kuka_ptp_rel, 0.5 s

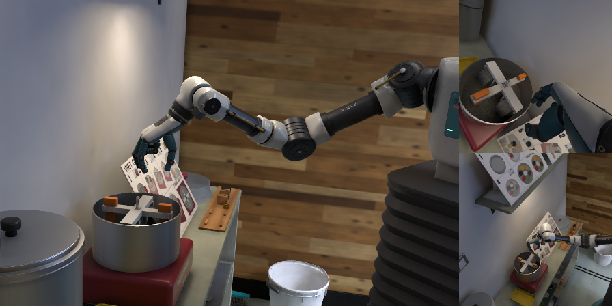R joints 38 42 76 25 -82 12, 542 -572 291, -5 -4 -100, 90 -43 -2, 44, tips 15 17 124, 24 76 125, 7 77 125, -10 40 66, -22 39 60. Torso joints 359. Base. Camera 1263 462 692, -66 -70 -27, -74 67 8

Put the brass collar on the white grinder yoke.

PTP_REL {A1 -14.69, A2 16.13, A3 -2.11, A4 31.41, A5 14.40, A6 -22.81}
GRIP(44.7)
